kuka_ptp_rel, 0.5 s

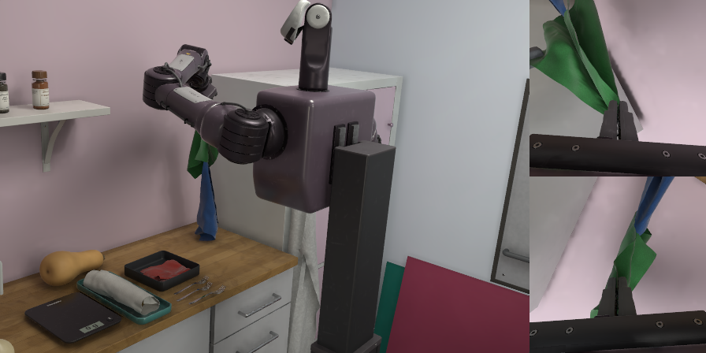R joints 1 49 -11 127 0 -48 19, 589 -263 1276, 96 -2 -27, -13 85 -50, 2. L joints 103 -1 -85 61 -44 -5 67, 661 -227 1408, 54 -65 -54, 82 28 49, 2. Torso joints 942. Base. Camera -739 1156 1708, 60 -75 -27, -77 -64 6

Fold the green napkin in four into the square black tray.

R: PTP_REL {A1 1.83, A2 0.48, A3 -4.15, A4 -1.31, A5 3.18, A6 -1.51, A7 -4.93}
R: GRIP(2.9)
L: PTP_REL {A1 -1.54, A2 4.32, A3 -1.09, A4 5.76, A5 -0.26, A6 -2.41, A7 -0.82}
L: GRIP(2.9)
